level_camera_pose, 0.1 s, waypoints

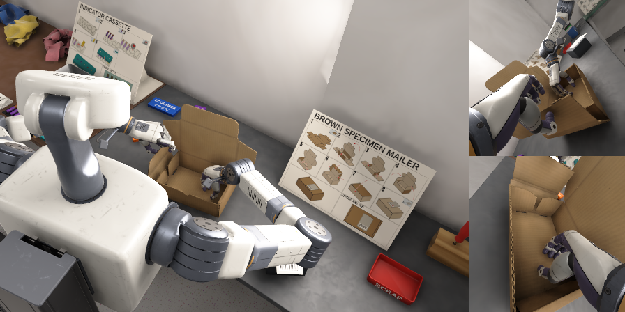R -15 1117 868, -12 99 -7, -54 0 84, 27, tips 16 25 124, 21 68 125, 4 66 123, -12 69 121, -28 72 110. L -168 993 928, 48 88 4, -86 45 25, 28, tips 16 -17 106, 16 -76 108, 6 -44 74, -10 -40 66, -21 -39 60. Base. Camera 1134, 5 73 68, 100 -6 0
R496779467488599493446500584027t500500500i500500500m500500500r500500500l500500500 L458748482548588504414545525028t500500500i500500500m500500500r500500500l500500500 B500500500

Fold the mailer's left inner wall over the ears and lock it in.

R497783466488599492446500584028t499501500m500502501 L463748481548588504415546525028i501500499
